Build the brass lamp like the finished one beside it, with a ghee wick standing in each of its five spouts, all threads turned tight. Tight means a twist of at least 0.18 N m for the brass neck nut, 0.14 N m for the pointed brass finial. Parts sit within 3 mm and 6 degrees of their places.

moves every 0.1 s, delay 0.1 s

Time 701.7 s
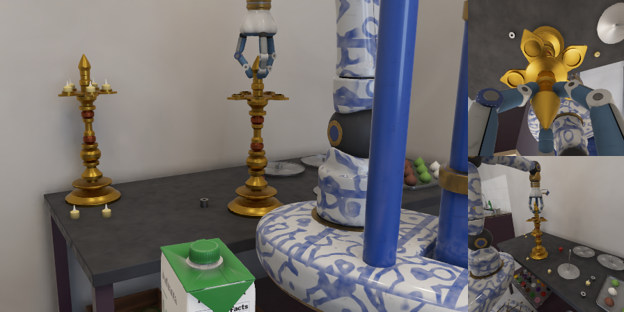C514 R515523558501600500591500459019t500482646i515509646m484509646e552460485

R500499500500534500500
R500499500500519500500
Rt500508497i491494496m508494496
hold
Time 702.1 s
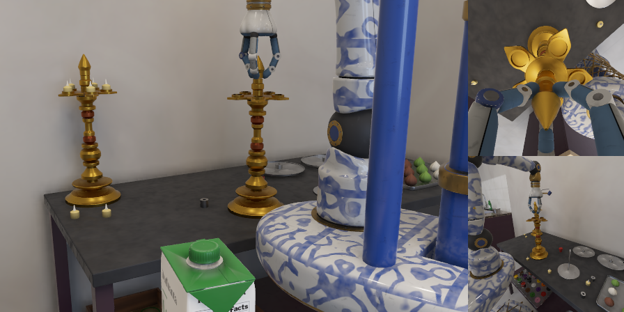C514 R515523558500600500566500425019t500483646i515509646m484509646e552460485

Ri491494495
Rt500506497i493495496m506495496
R500499500500499500500t500502499i498498499m502498499
R500499500500497500500t500499500i501500500m499500500
R500499500500487500500t500499500i501501500m499501500
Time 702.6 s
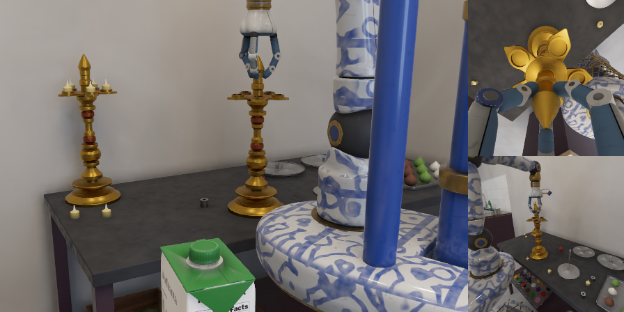C514 R515523558500600500567500426021t500481646i516509646m483510646e552460485

R500500500500475500500t500498500i501501500m499501500
R500500500500460500500t500498500i502501500m498501500
R500500500500448500500t500496500i504501500m497502500
R500500500500443501500m498501500
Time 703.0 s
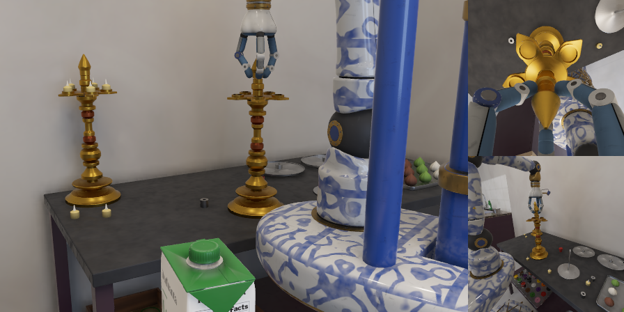C514 R515523558500600500593500464026t500479647i518511647m482511646e552460485

R500500500500442501500t500497500i503501500m498501500
R500500500500442500500i502501500
R500500500500442500500i501501500
R500499500500442500500m499501500
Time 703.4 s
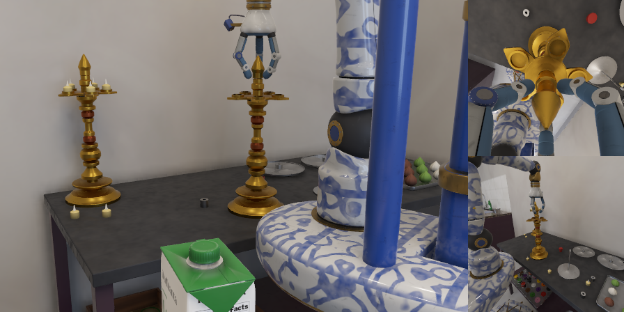C514 R515523558500600500588500548033t500475647i522512647m479512646e552460485

R500499500500441500500
R500500500500441500500
R500500500500442501500
R500500500500442501500
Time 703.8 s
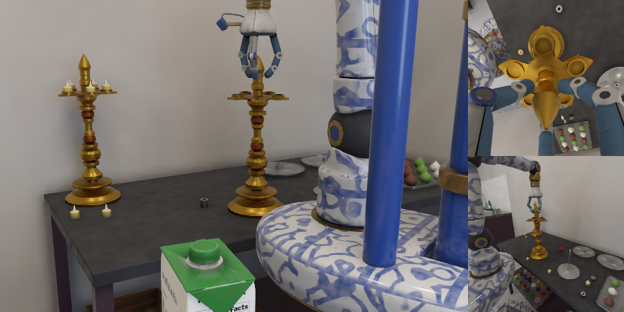C514 R515523558500600500520500598034t500475647i522512647m479513646e552460485

R500500500500442500500
R500500500500442500500
R500499500500442500500
R500499500500442500500
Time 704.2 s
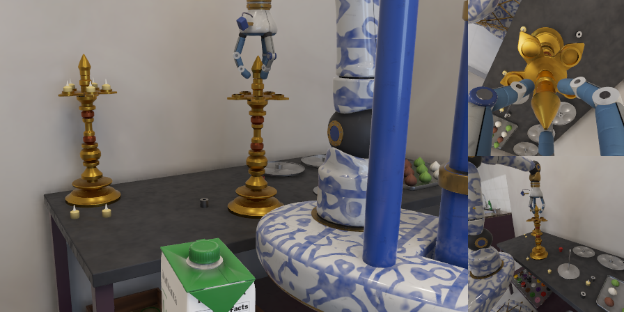C514 R515523558500600500438500578034t500475647i522512647m479513646e552460485

R500500500500442500500
R500500500500441500500
R500500500500441500500
R500500500500442500500
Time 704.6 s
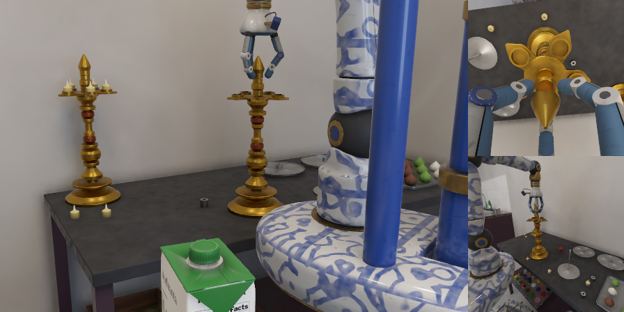C514 R515523558500600500400500502034t500475647i522512647m479513646e552460485

R500500500500442500500
R500500500500442501500
R500500500500444501500t500503500i498499500m501499500
R501500500500454500500t500505500i496498500m503498500
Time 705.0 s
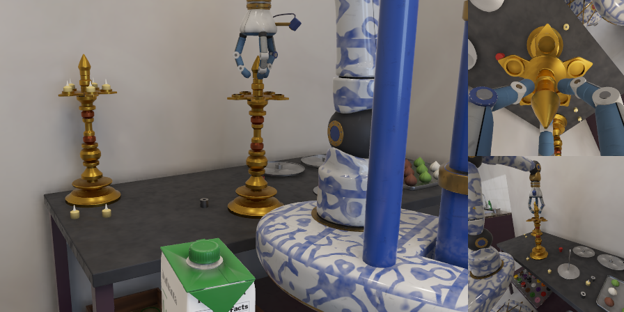C514 R515523558500600499433499426034t500475647i522512647m479513646e552460486

R500500500501467500500t500505500i496498500
R500500500501482500500t500505500i496498500m503498500
R500499500500497500500t500501500i496498500m503498500
R500499500500512500500t500499500m503498501
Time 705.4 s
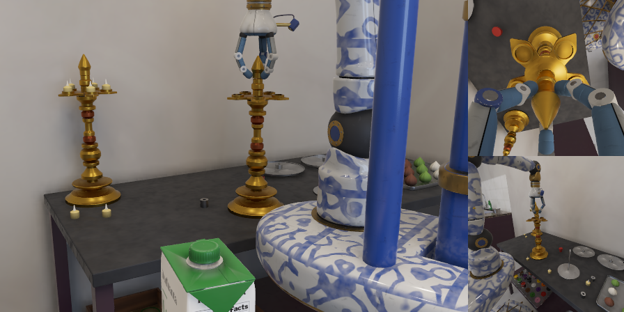C514 R515523558500600500469500405024t500480647i517510647m482511646e552460485

R500500500500525500500t500504498i497498498m502499499
R500500500500540500500t500508497i492496496m506496497
R499500500500552500500t500509496i490496495m508495495
R499500500500558500500t500508497i488495495m509494495
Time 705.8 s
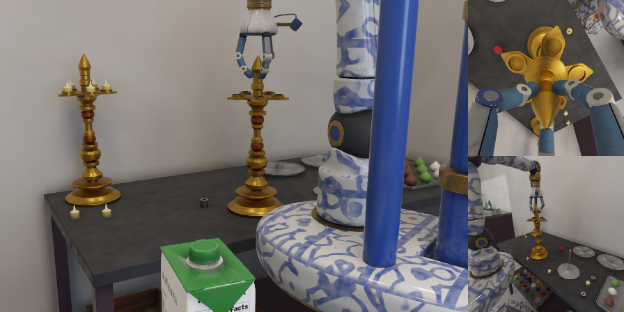C514 R515523558500600500430500429021t500482646i517508646m484510646e552460485

R499500500500559500500t500509496i487495494m510493495
R499499500499558500500t500510496i486494493m511492494
R500499500499558500500t500512495i484494492m512491493
R500499501500558500500
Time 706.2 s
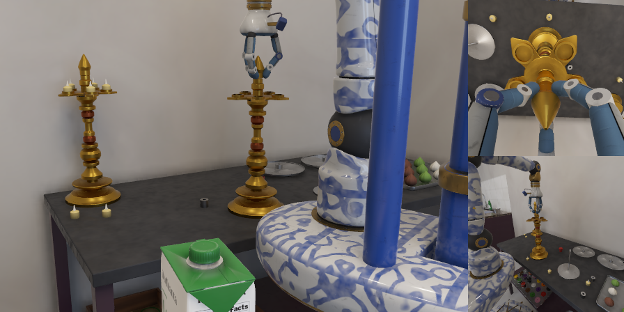C514 R515523558500600500400500508019t500483646i516507646m484510646e552460485

R500499501500559499500t500511495i485495492m512492493
R500500501500559500500t500510495i486495493
R500500501500558500500m511492494
R500499500500558500500
